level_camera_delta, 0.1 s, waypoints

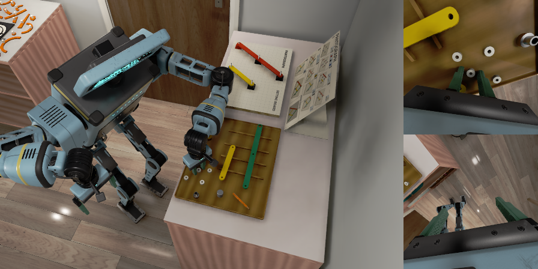R -374 1003 494, 0 100 0, -62 0 -78, 110. L -60 1220 721, 0 100 0, -80 0 -60, 32. Base. Camera 1239, -3 80 59, 100 4 0

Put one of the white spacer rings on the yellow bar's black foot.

L499499500501500500482 B500500500
